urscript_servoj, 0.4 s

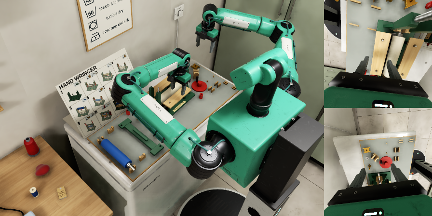R joints 101 56 -90 95 -83 98 -60, 607 -359 231, 1 0 -100, -99 -16 -1, 76. L joints 104 8 -102 94 -78 79 1, 522 -78 149, 0 0 -100, 99 11 0, 55. Torso joints 628. Camera -267 775 1267, 49 -46 -74, -67 -74 2
servoj([1.7608, 0.9826, -1.5633, 1.6566, -1.4572, 1.7174, -1.0522]) # right
rq_move(79) # right
servoj([1.8065, 0.1332, -1.7868, 1.6475, -1.3534, 1.3725, 0.0113]) # left
rq_move(127) # left
set_torso([0.628])

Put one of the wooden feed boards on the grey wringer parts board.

servoj([1.7731, 0.9852, -1.5556, 1.6559, -1.4473, 1.7348, -1.0094]) # right
servoj([1.8018, 0.1128, -1.7850, 1.6124, -1.3558, 1.3722, 0.0070]) # left
